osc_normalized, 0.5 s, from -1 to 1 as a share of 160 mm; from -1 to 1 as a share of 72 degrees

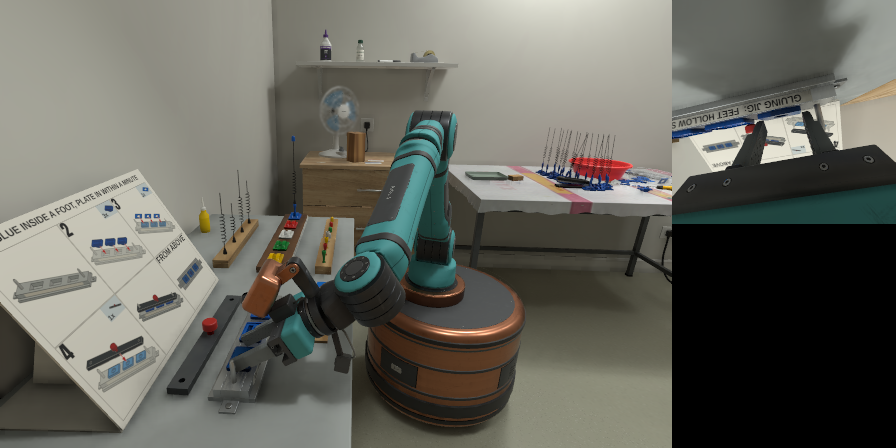R 582 849 43, 85 -5 -52, 5 100 0, 50. Base. Camera 445 1354 434, -1 -94 -33, -100 0 1

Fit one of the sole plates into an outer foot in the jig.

[-0.002, -0.016, -0.005, 0.001, 0.000, 0.000, 0.21, 0.000, 0.000, 0.000]
